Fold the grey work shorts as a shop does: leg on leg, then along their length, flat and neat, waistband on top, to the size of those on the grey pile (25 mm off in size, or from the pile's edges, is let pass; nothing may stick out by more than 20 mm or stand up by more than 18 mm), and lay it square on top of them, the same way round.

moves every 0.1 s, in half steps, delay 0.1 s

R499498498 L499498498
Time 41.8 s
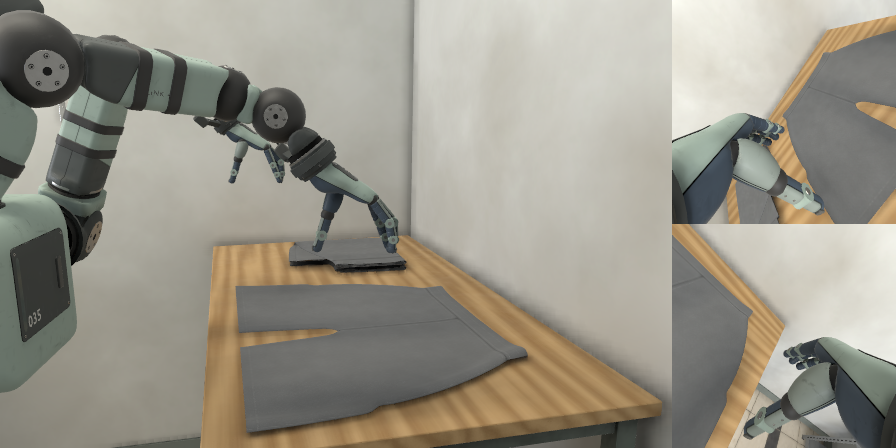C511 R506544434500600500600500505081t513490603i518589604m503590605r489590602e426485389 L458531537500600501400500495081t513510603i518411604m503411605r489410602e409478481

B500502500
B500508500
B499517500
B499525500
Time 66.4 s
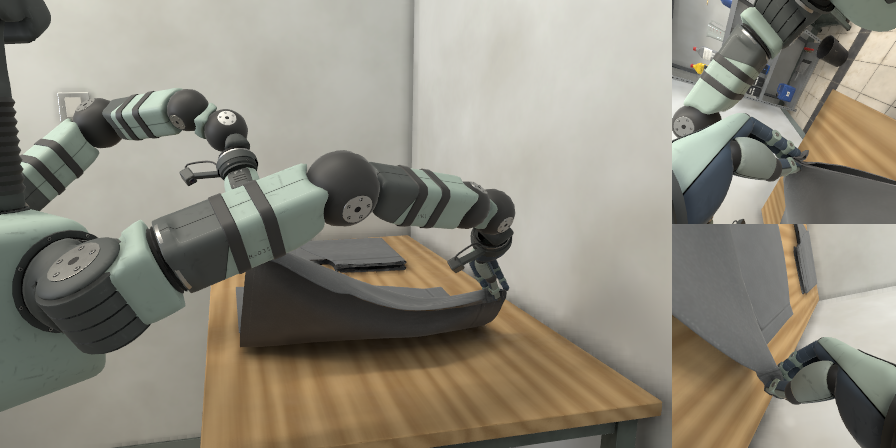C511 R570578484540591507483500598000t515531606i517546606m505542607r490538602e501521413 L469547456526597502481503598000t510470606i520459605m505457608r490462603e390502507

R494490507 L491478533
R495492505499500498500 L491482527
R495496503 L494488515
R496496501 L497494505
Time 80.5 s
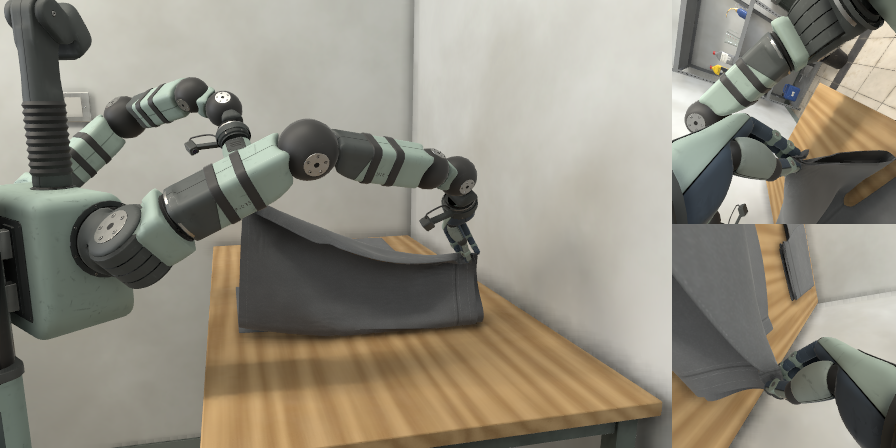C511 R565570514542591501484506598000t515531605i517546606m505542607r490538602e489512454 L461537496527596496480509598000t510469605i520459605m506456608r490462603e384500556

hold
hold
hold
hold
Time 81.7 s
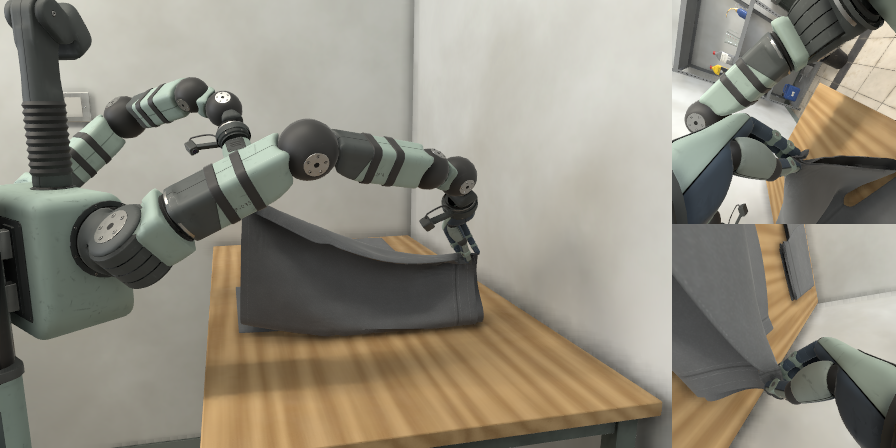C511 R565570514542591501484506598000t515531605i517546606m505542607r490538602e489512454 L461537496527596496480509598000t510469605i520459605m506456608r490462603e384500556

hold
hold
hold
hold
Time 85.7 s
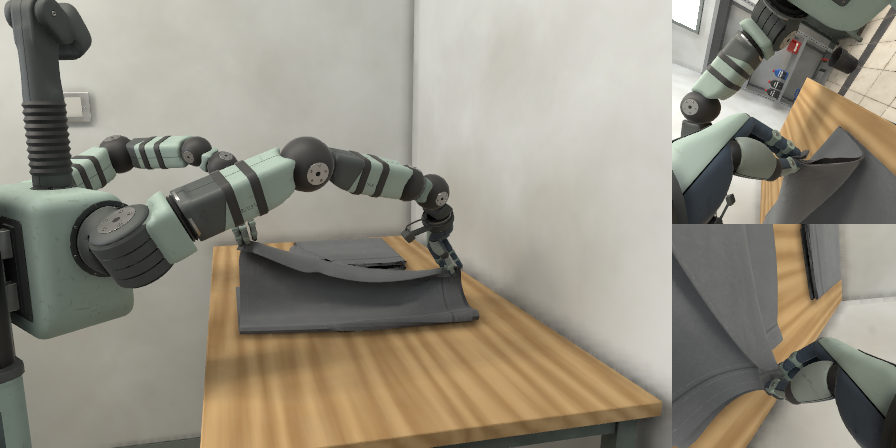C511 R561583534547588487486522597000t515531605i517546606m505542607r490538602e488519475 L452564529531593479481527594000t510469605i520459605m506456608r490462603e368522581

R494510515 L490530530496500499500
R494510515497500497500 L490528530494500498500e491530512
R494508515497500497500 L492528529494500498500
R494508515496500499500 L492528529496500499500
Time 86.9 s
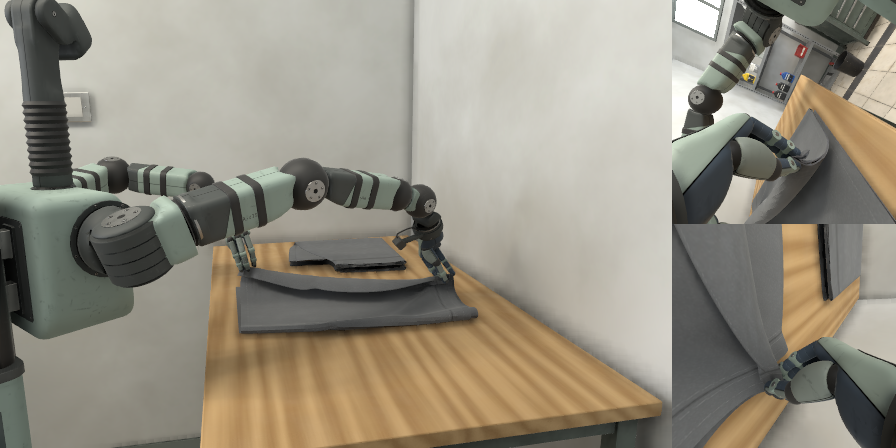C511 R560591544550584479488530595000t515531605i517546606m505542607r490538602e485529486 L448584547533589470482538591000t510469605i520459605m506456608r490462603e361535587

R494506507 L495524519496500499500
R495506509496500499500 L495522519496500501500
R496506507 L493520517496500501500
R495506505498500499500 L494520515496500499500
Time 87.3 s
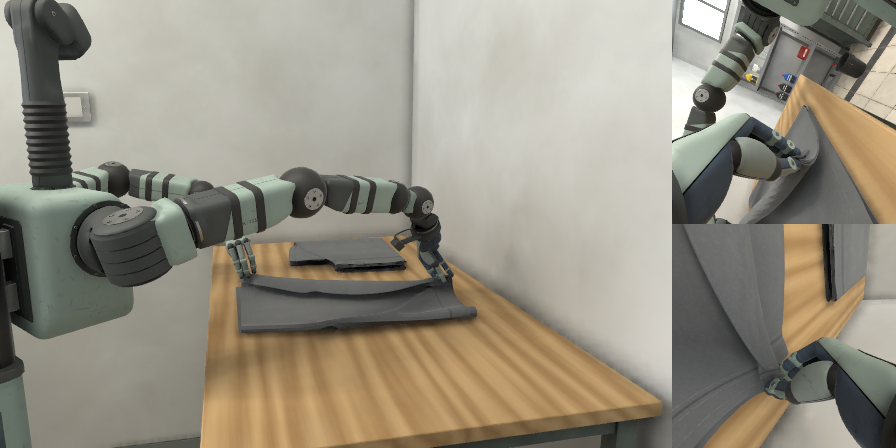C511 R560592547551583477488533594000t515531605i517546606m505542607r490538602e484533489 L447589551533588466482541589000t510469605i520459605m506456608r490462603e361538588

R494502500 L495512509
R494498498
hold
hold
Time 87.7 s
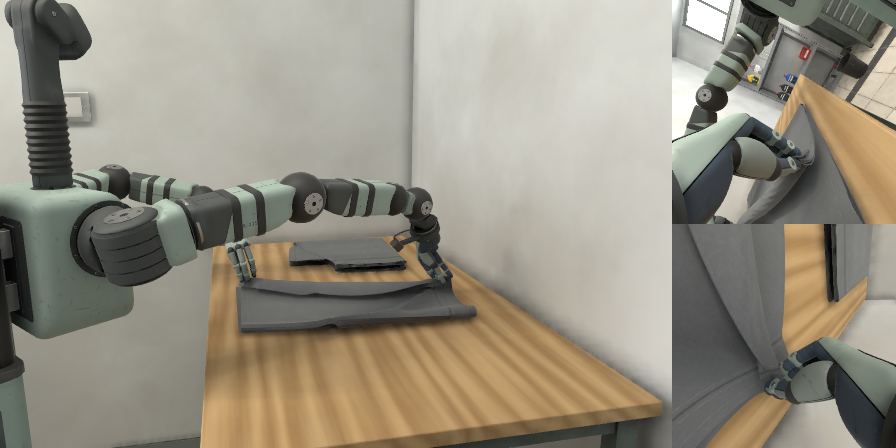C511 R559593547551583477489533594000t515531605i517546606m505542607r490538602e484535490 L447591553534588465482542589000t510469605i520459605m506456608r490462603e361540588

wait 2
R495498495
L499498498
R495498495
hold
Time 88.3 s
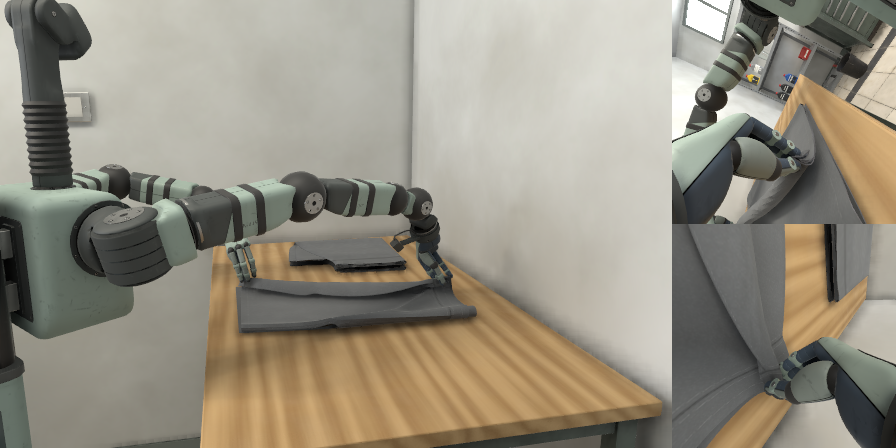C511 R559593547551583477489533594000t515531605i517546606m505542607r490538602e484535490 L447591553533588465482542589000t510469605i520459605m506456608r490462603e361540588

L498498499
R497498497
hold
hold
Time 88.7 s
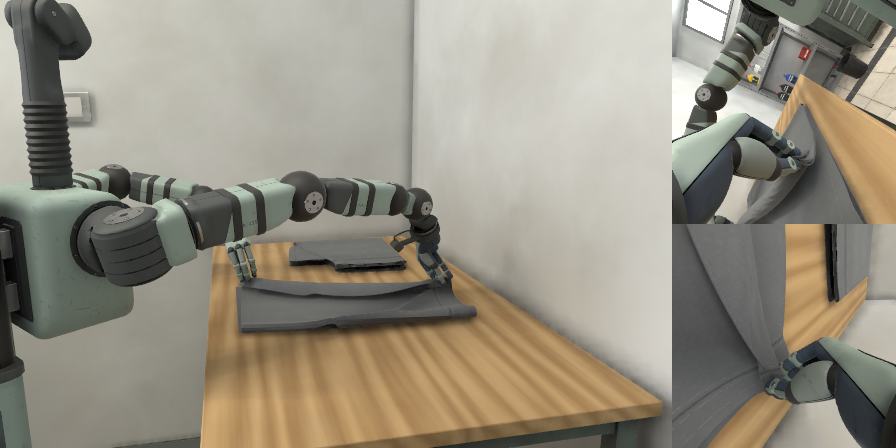C511 R559593547551583477489533594000t515531605i517546606m505542607r490538602e484535490 L447591553534588465482542589000t510469605i520459605m506456608r490462603e361540588

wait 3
R494498498501500498500 L498500501
R494500500503502497500 L497502503
R495500503505502495500 L497504505498500499500
R495502505505502495500 L496506507496500499500
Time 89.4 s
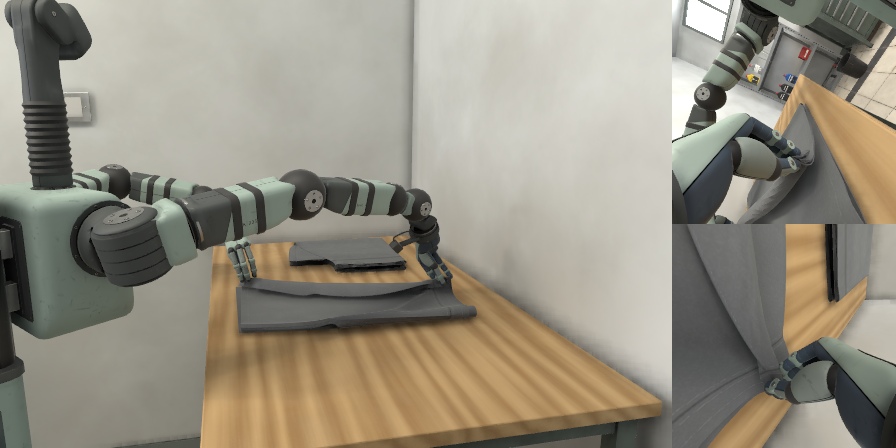C511 R559593547552583477489533594000t515531605i517546606m505542607r490538602e484534490 L447592554534588465482542589000t510469605i520459605m506456608r490462603e361540588

R494504507505502495500 L495508509
R494502507506502493500 L493508511498500499500
R494502507506502493500 L493508511496500499500
R494502507506502493500 L495508509
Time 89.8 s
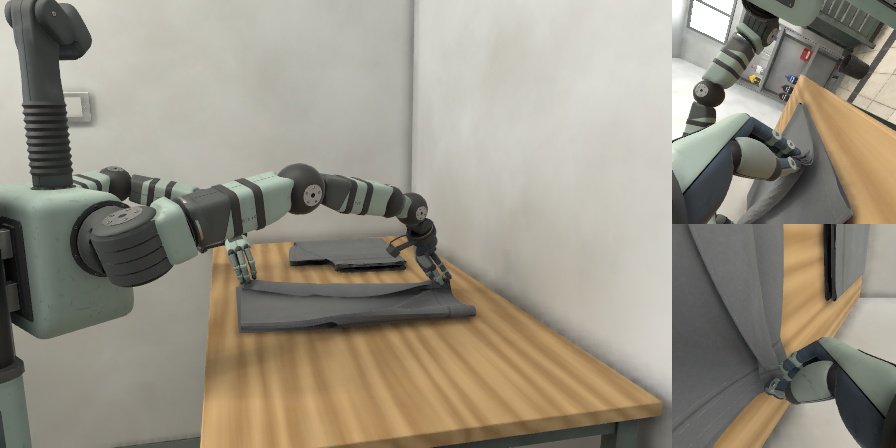C511 R559594549554581480492529595000t515531605i517546606m505542607r490538602e483531490 L446593556534587463482544588000t510469605i520459605m506456608r490462603e361541588

R494502507508502494500 L495506509498500499500
R497502505508502494500 L496506507498500499500
R497504503 L496506507498500499500
R495502503503500497500 L497504505498500499500
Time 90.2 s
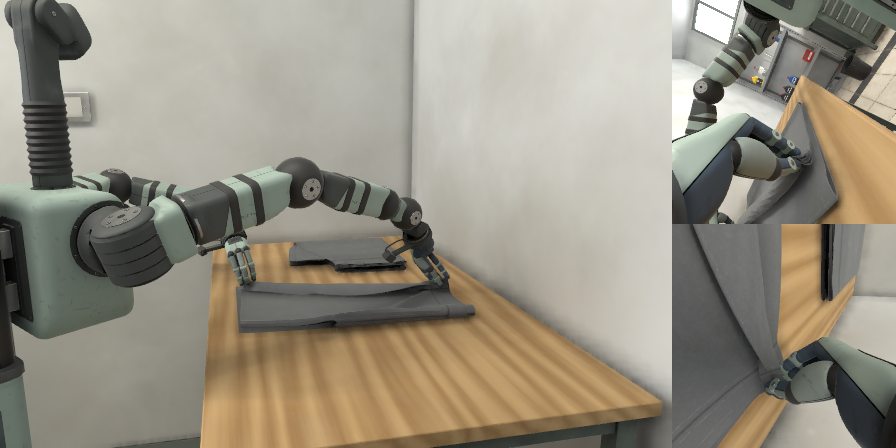C511 R559595551558580483495524597000t515531605i517546606m505542607r490538602e483529489 L446595558534586462483546587000t510469605i520459605m506456608r490462603e361543588

hold
hold
R499498498
hold
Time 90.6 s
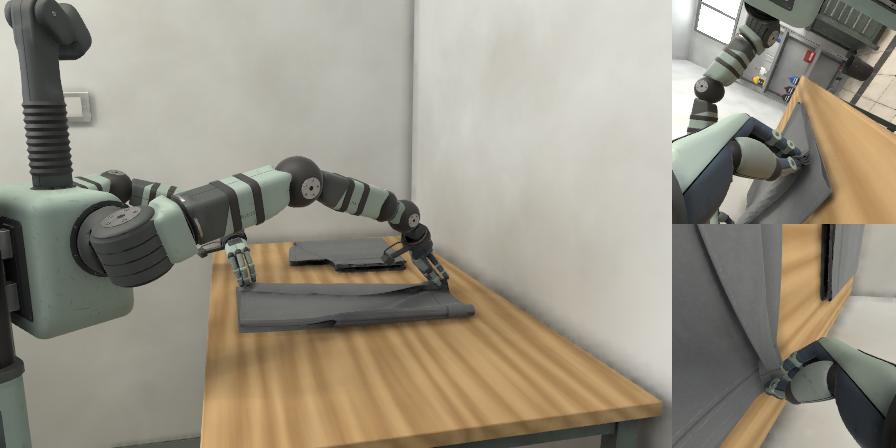C511 R558596552559579484495523597000t515531605i517546606m505542607r490538602e483528489 L446596559534585461483547587000t510469605i520459605m506456608r490462603e361543588

hold
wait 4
R498498499
hold
hold
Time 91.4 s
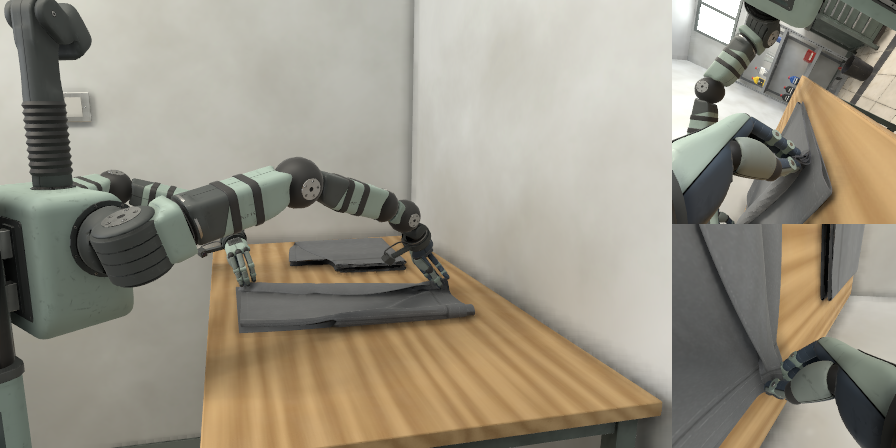C511 R559596552559579484495523597000t515532605i517546606m505542607r490538602e483529489 L446596559534585461483547587000t510469605i520459605m506456608r490462603e361543588

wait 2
Rt499517494i500493497m499494497r500502501 Lt504482494i497507497m498509495r500498500
Rt498504497i500503499m498506499r500508501 L498498501t503496498i498496500m498498498r499491501
R498498499t498489499i500514500m498520501r499521501 Lt503511499i499483501m498487499r499479501
Rt497483499i500516500m499521499r500525501 L498498501t504517500i500480500m500481498r499479500
R496498501t498480500i500515500m500517499r500517500 L498500501t502519499i499482499m500482499r501486499
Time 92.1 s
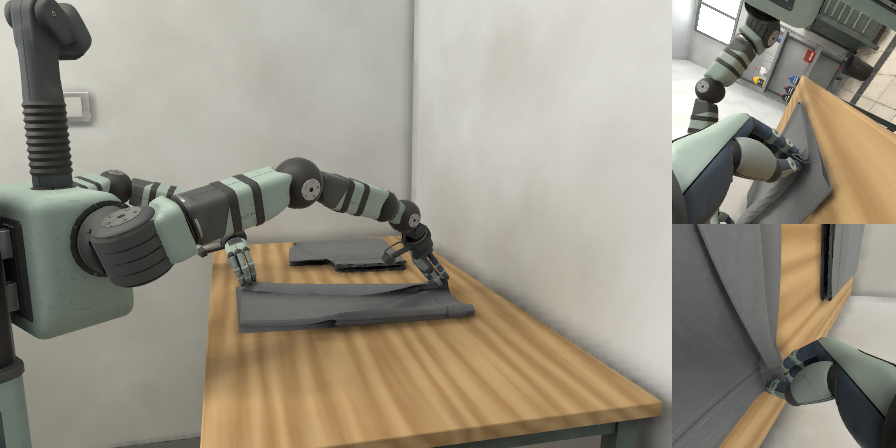C511 R559596552559579484495523597005t514532604i518551605m503548607r489547603e483529490 L446596559534585461483547587004t511469605i518453606m503452607r489453603e361543588

Rt499489500i500507500m500507498r501508499 L498500501t501510500i499490499m500490499r501492499
R496498499t500496500 L498498501r501495499
R496500499r500501499 L498498501i500499500
Lr500498500
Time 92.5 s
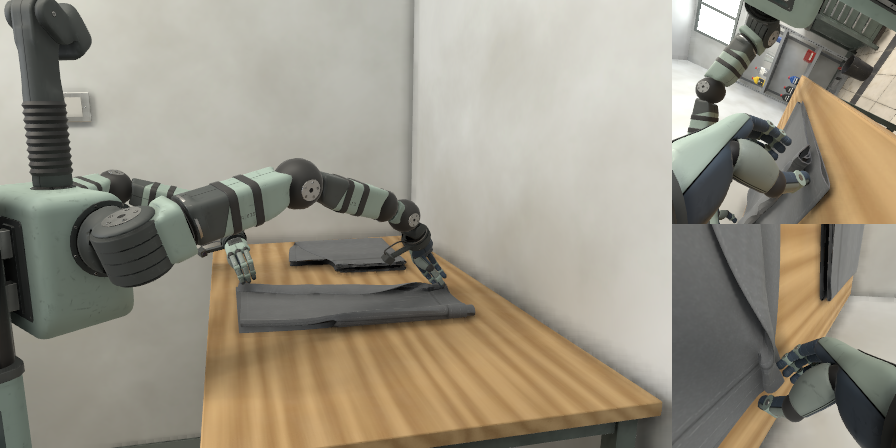C511 R559596553559579484495523597038t512514604i518564605m503564605r490564602e483529490 L445596560534585461483547587038t513486605i517436605m503436606r490437602e361543588

R496498501 L498498501
hold
L498500501
R498498499 L498500501
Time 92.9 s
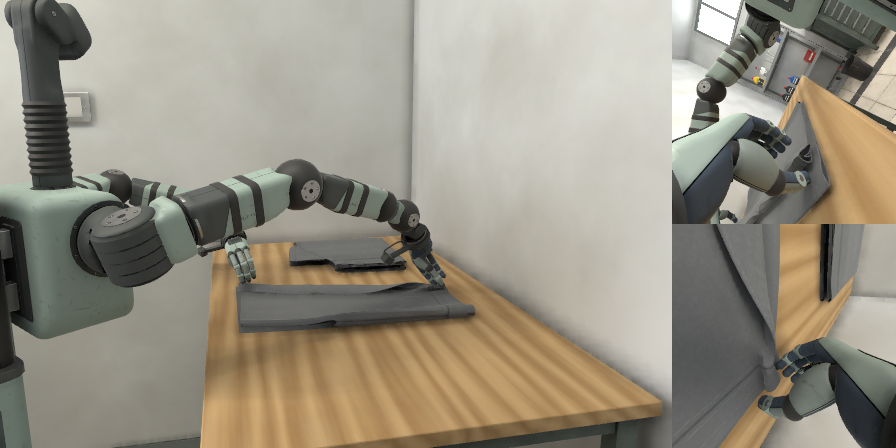C511 R558596553559579484495523597037t512514604i518564605m503564605r489564602e483530490 L445596560535585461483547587038t513486605i517436605m503435606r490435602e361543588

hold
hold
hold
R497490497t500497500i500503500m500504500r500504500 L498492499502500501500t500503500i500497500m500497500r500497500
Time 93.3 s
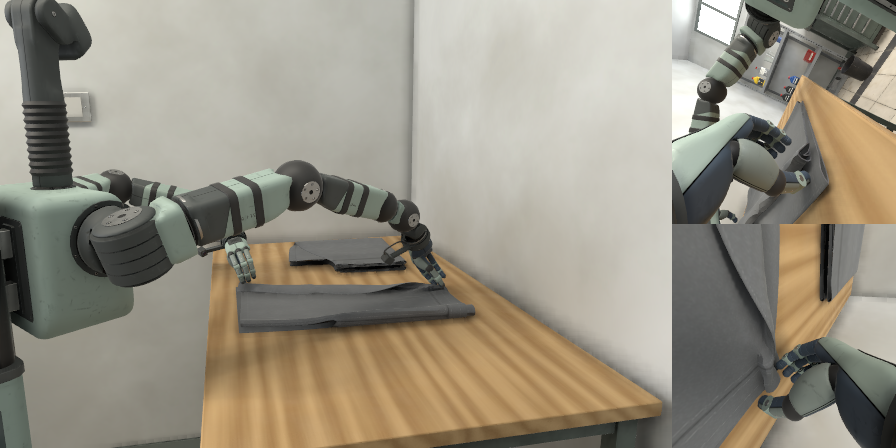C511 R558596553559579484495523597037t512514604i518564605m503564605r489564602e483530490 L445596561534585461483547587038t513486605i517436605m503435606r490435602e361543588

R497484497501500502500t500493500i500507500m500507500r500507500 L498486499504500501500t500507500i500493500m500493500r500493500
R497482497503500503500t500490500i500510500m500510500r500510500 L497482497505500503500t500510500i500490501m500490500r500490500
R497480497503500503500t500489500i500511500m500511500r500511500 L497482497505500503500t500511500i500489500m500489500r500489500
R497478497503498503500t500489500i500511500m500511500r500511500 L499478498505500503500t500511500i500489500m500489500r500489500
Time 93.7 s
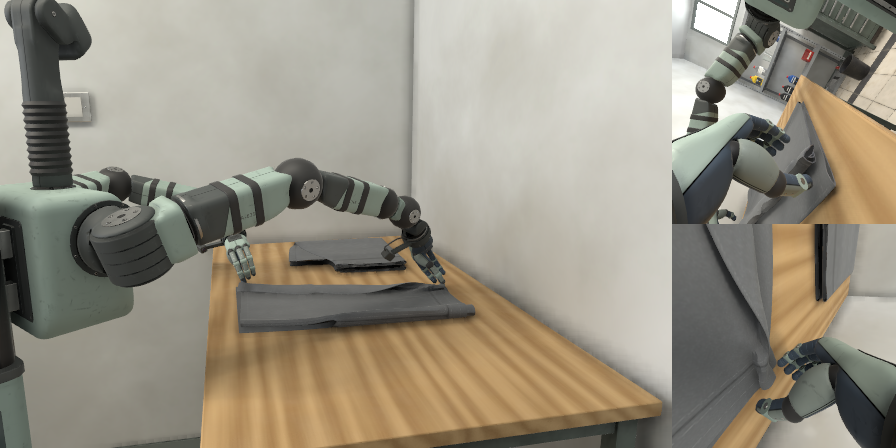C511 R558593553558580485495522597049t512508605i518571606m503570605r489571602e483529490 L445594561533587463482544588050t513492605i517429605m503429606r490429602e361541588

R497476497503498503500t500489500i500511500m500511500r500510500 L499478498507500504500t500512500i500489500m500489500r500490500
R495474497503500503500t500489499i500508500m500511500r500511500 L499476498508500502500t500511498i500490499m500489499r500491500
R495476497505500505500t500491499i500507499m500509500r500506500 L499476498508500502500t500508498i500493498m500491499r500491500
R495476497505498505500i500504499r500505500 L499476498509500505500t500505499i500496499
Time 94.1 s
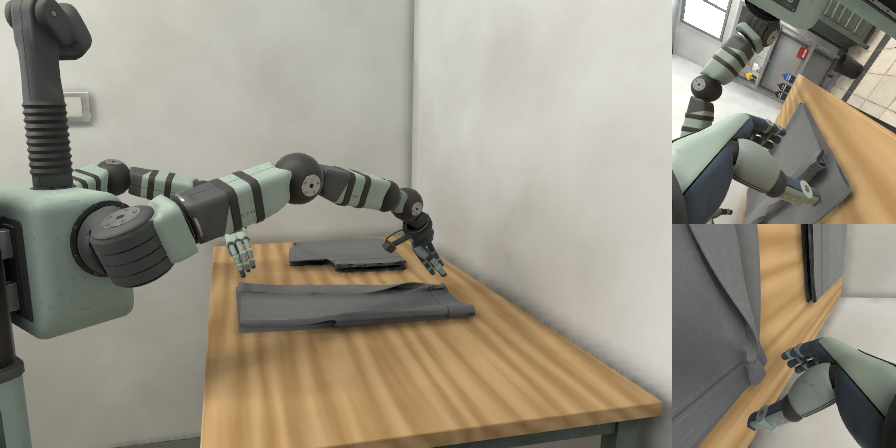C511 R558589553556582487494520598078t512494604i518585606m503584606r489584602e483526488 L445589560531589467481540590078t513506604i517415605m503415606r489416603e361536587

R495478495505498503500r500503500 L499478496511500505500
R491482494509498506500 L499482496512502507500e514480493
R489486495511498511500 L501486496516502509500
R485486494513496514500 L503486495520500510500
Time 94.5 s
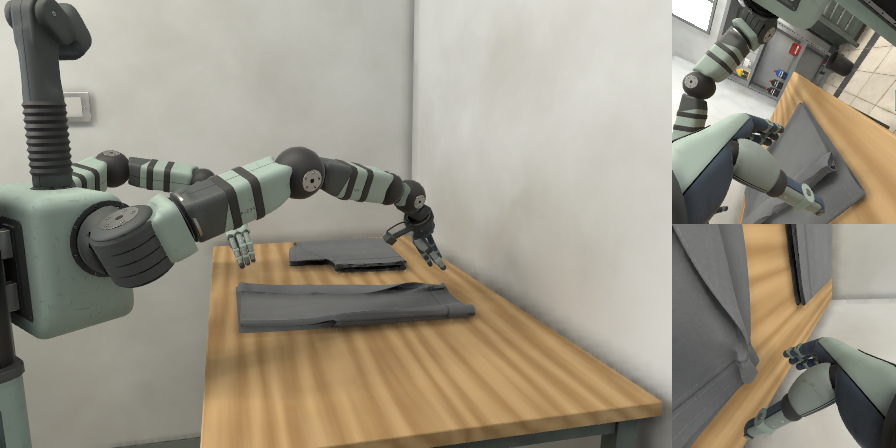C511 R557585553553585492492515599081t512489603i518588604m503590605r489590602e484523485 L445585560527593474480532593081t513511603i518411604m503410605r489410602e362531586

R479488492514496516500 L504488493522500510500
R469488492516496517500 L506490493522500512500
R463490490516496517500e515486459 L510492492522500512500
R457490491516496517500 L513490491524502511500
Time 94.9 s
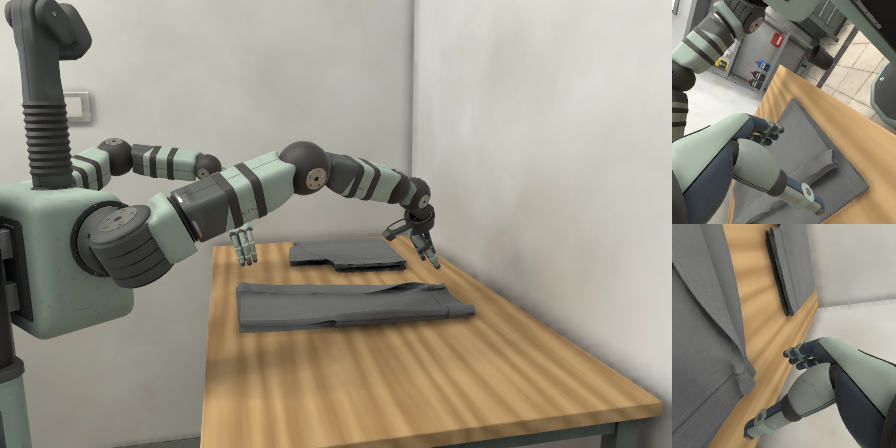C511 R553582552543590503488503599081t512489603i518588605m503590605r489590602e486520479 L446583560520597489478515596081t513511603i518411604m503410605r489410602e366522582

R451492489516496517500 L513492491524502511500
R447492490514496516500 L515492491520500510500
R444492491514496516500 L515494491520500510500
R442494493515496514500 L515496491520500510500
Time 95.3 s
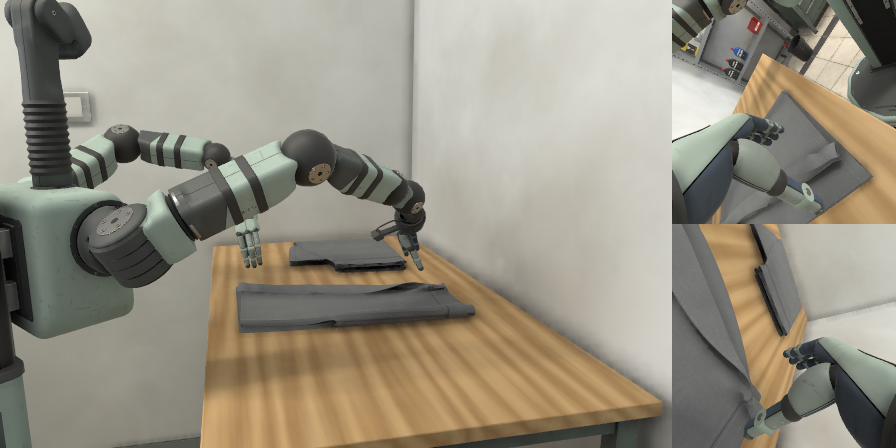C511 R543581551531594515486489598081t512489603i518588605m503590605r489590602e489515468 L450581559512599506478497598081t513511603i518411604m503410605r489410602e374515575

R444496491513496514500 L515496491518500509500
R444496491511496513500 L515496491516500509500
R446496492511496511500 L514498493514500508500
R450496493510498511500 L512498493515500506500
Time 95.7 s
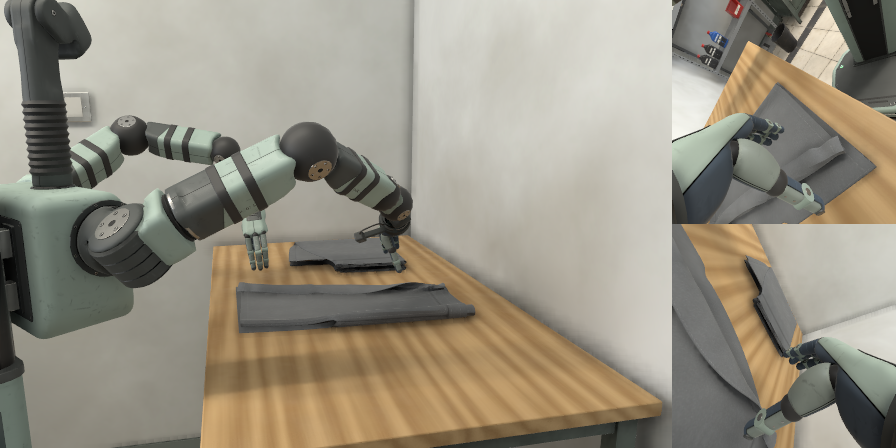C511 R530580549520595525484478596081t512489603i518588605m503590605r489590602e489513459 L453580557504598520479482596081t513511603i518411604m503410605r489410602e382510567

R456496493508498510500 L510498492513500506500
R462498494508498508500 L508498494511500505500
R468498496507498506500 L507500496509500505500
R480500497
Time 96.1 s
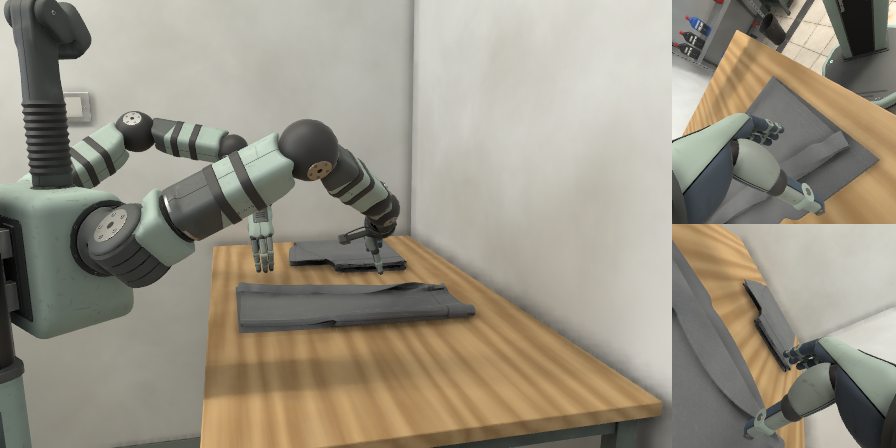C511 R521580548513594532485470594081t512489603i518588605m503590605r489590602e490512453 L456580556500596529481471594081t513511603i518411604m503410605r489410602e388508561

R492498500
R496498501500500500500 L496498499
hold
hold
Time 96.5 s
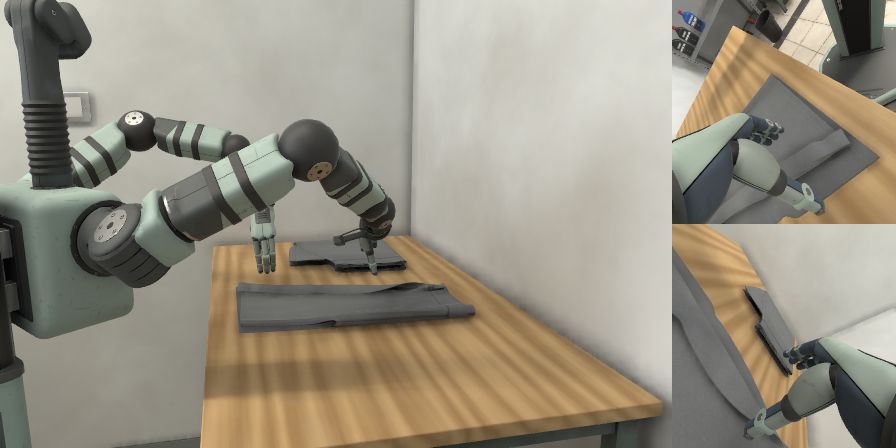C511 R519580548511594533485469594081t512489603i518588605m503590605r489590602e490512452 L457580556499595531481469593081t513511603i518411604m503410605r489410602e389507559

hold
R496506501 L496508499
R495514505 L496516499
R494520509 L498520501
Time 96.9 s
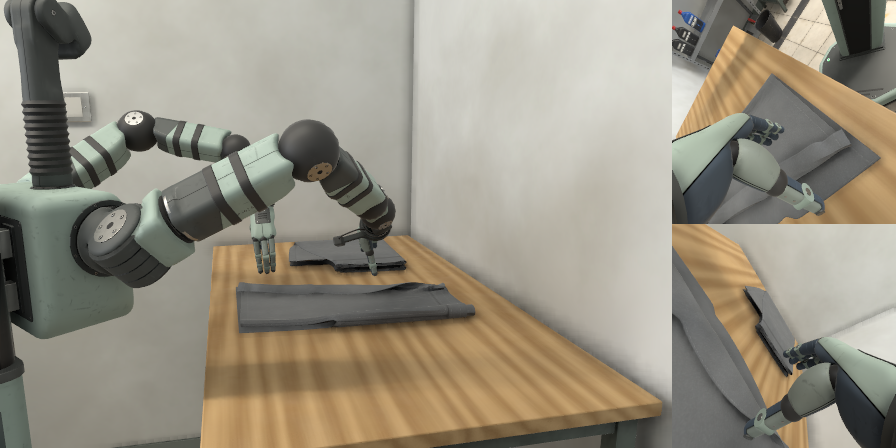C511 R518580548511594533485468594081t512489603i518588605m503590605r489590602e490512452 L457580556499595531481469593081t513511603i518411604m503410605r489410602e389508559

R493522511 L498524501
R491524510 L496526499500502500500
R491526510 L496526499
R493526511 L498526499
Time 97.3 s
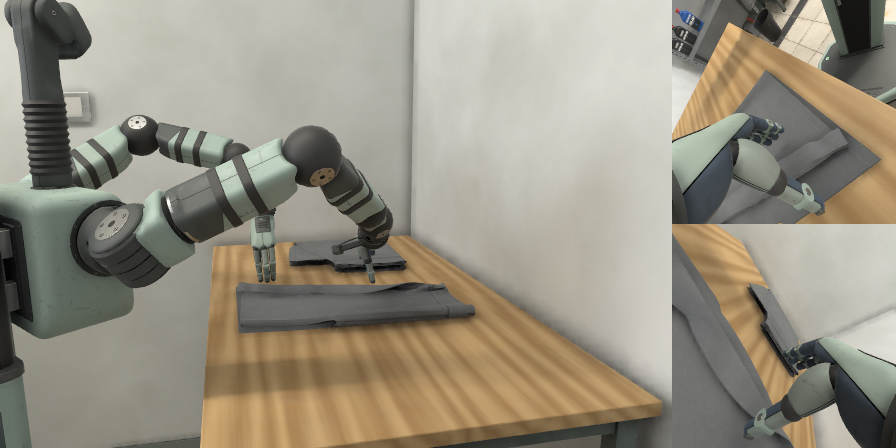C511 R517586550511594533485469594081t512489603i518588605m503590605r489590602e491515455 L457586556499595531481469593081t513511603i518411604m503410605r489410602e390510560

R495526509 L498526499
R494522509 L496524501
R494518509 L496520501
R494516507 L495516503
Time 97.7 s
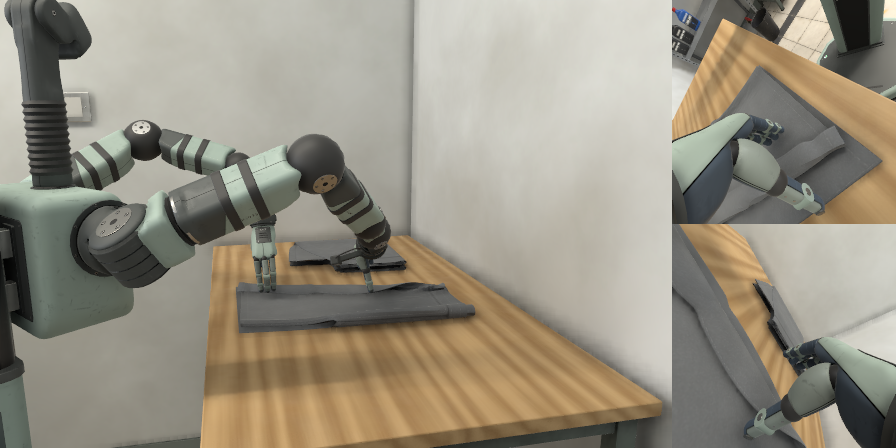C511 R517592553511594533485469594081t512489603i518588605m503590605r489590602e492518458 L457592556499595531482469593081t513511603i518411604m503410605r489410602e391513561

R496512507 L497512505
R497508505 L496510507
R497504503 L497506505
R496502507 L495502509
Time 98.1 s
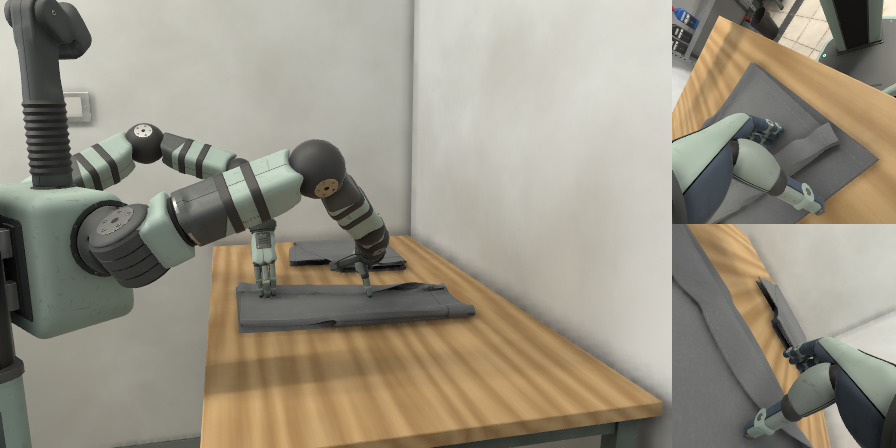C511 R516595554511594533485469594081t512489603i518588605m503590605r489590602e492520460 L457595557499595531482469593081t513511603i518411604m503410605r489410602e392515562

R494500513 L494500513
R494498515 L493500517m501501501e500512506
R493498517 L493500517
R493498517 L493500517
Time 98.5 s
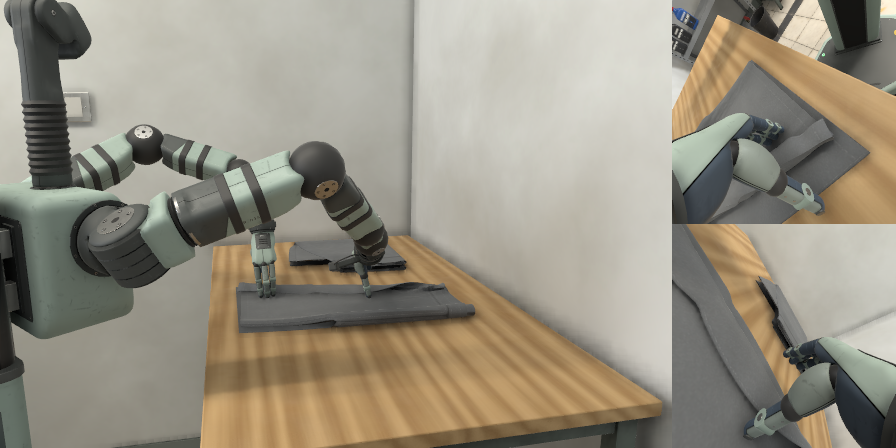C511 R516595557511594533485469594081t512489603i518588605m503590605r489590602e492520463 L456595560499595531482469593081t513511603i518411604m503409605r489410602e391516563

R493498517 L493498517m500503500
R493498517 L493498519
R493498519 L493500519
R493498519 L493500517
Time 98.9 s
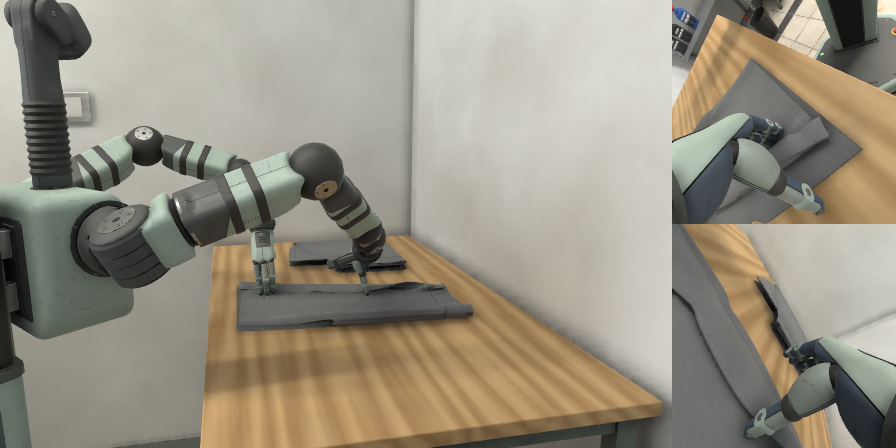C511 R515595561511594533485469594081t512489603i518588605m503590605r489590602e492521466 L455595564499595531481469593081t513511603i518411604m503411605r489410602e391516564

R493496519 L493500517m500501501
R495498519 L493500519
R493498519 L493500519
R492498521 L493500519
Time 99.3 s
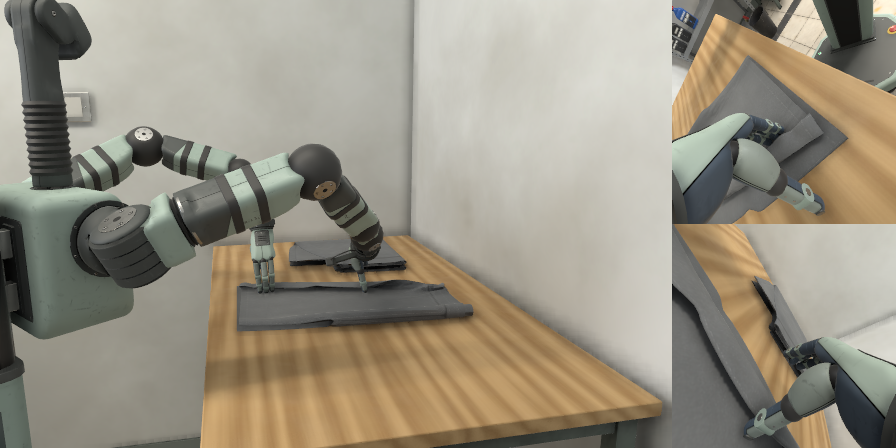C511 R514595565511594533485468594081t512489603i518588605m503590605r489590602e491522470 L454595568499595531482469593081t513511603i518411604m503411605r489410602e390516565

R492498521 L492500521
R492498521 L492500521
R492498521 L492500521
R494498521 L493500519m501501500
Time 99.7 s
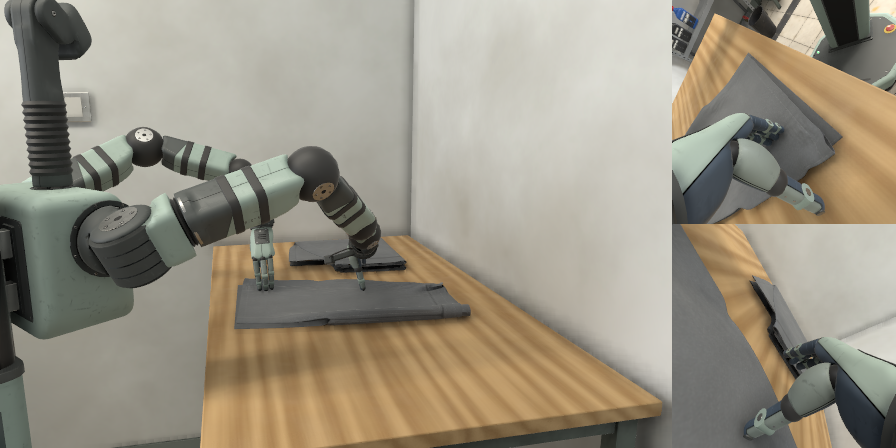C511 R513595570511594533485468594081t512489603i518588605m503590605r489590602e490523473 L454595572499595531482469593081t513511603i518411604m503410606r489410602e390517565

R494498521 L493500519
R493498519 L493498519
R493496519 L493498519
R492494521 L495498519
